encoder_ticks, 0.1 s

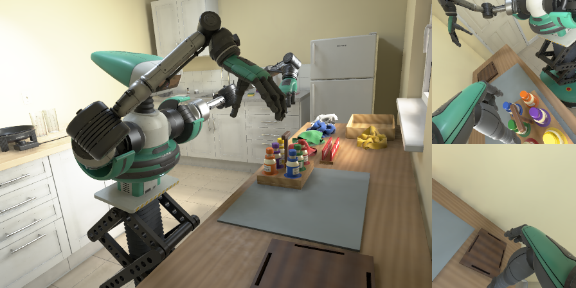R joints 123 38 -70 90 -100 102 -131, 534 -142 380, -1 0 -100, 100 0 -1, 96, tips 15 -12 123, 21 106 124, 4 106 125, -13 107 122, -28 104 102. L joints 133 74 -99 80 133 -104 -69, 442 383 279, 1 -1 -100, -2 100 -1, 63, tips 15 8 124, 15 -98 126, 7 -43 74, -10 -40 66, -22 -39 59. Torso joints 205. Base. Camera 789 -793 509, -48 84 -27, 88 47 -8
3452,2486,1255,3077,907,3206,559,96,15,-12,123,21,106,124,4,106,125,-13,107,122,-28,104,102,3564,2887,924,2955,3566,860,1261,63,15,8,124,15,-98,126,7,-43,74,-10,-40,66,-22,-39,59,205,0,0,2048

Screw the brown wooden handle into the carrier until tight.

3455,2485,1256,3075,908,3208,558,96,15,-12,123,21,106,124,4,106,125,-13,107,122,-28,104,102,3628,2931,924,2982,3546,852,1359,63,15,8,125,15,-100,126,7,-44,74,-10,-40,66,-21,-39,59,203,0,0,2048
